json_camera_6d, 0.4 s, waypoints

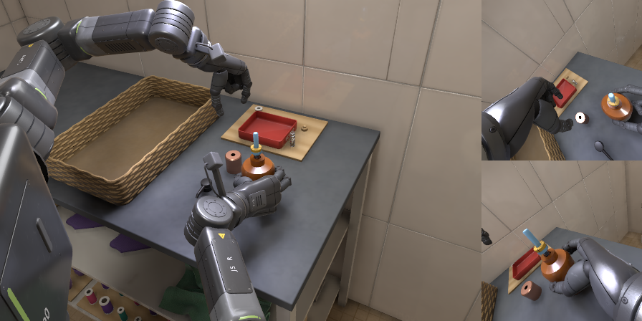R 38 33 879, -5 -24 97, 99 -11 2, 64, tips 16 8 124, 24 87 125, 6 88 125, -10 43 56, -22 42 51. L -18 -122 873, 7 78 63, -75 46 -47, 33, tips 15 -13 125, 15 -79 125, 6 -43 74, -10 -40 66, -22 -39 60. Base. Camera 1472, -7 -78 -63
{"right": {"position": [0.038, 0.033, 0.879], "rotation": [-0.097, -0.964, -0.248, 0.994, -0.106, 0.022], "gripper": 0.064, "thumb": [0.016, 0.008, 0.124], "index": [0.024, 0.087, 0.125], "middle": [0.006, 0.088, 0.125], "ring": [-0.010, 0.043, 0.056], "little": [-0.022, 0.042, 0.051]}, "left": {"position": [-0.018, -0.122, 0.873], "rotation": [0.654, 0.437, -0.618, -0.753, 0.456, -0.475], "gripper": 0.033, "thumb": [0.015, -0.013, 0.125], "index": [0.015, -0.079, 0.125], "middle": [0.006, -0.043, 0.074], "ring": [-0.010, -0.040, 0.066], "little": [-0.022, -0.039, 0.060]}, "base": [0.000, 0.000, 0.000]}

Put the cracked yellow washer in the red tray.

{"right": {"position": [0.039, 0.037, 0.881], "rotation": [-0.095, -0.968, -0.233, 0.995, -0.101, 0.014], "gripper": 0.050, "thumb": [0.017, 0.057, 0.111], "index": [0.022, 0.062, 0.122], "middle": [0.005, 0.063, 0.120], "ring": [-0.010, 0.042, 0.056], "little": [-0.022, 0.041, 0.051]}, "left": {"position": [0.005, -0.109, 0.828], "rotation": [0.907, 0.213, -0.364, -0.416, 0.592, -0.690], "gripper": 0.031, "thumb": [0.015, -0.014, 0.125], "index": [0.015, -0.077, 0.125], "middle": [0.006, -0.043, 0.074], "ring": [-0.010, -0.040, 0.066], "little": [-0.022, -0.039, 0.059]}, "base": [0.000, 0.000, 0.000]}
